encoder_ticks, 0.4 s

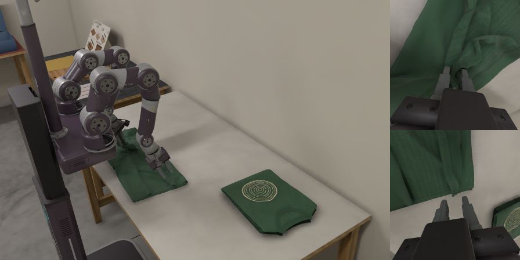R joints 8 23 61 112 0 -36 -94, 320 -223 94, 34 -5 -94, 94 -5 35, 30. L joints 4 49 36 128 1 -46 115, 276 207 65, 23 3 -97, 85 49 21, 23. Torso joints 822. Base. Camera -291 -1532 1137, 44 74 -50, 84 -54 -6
2133,2306,2744,3320,2051,1638,976,30,2098,2601,2462,3499,2055,1526,3351,23,822,0,0,2048

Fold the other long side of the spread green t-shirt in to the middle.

2134,2306,2744,3320,2050,1639,977,30,2147,2554,2371,3507,2033,1739,3272,23,822,0,0,2048
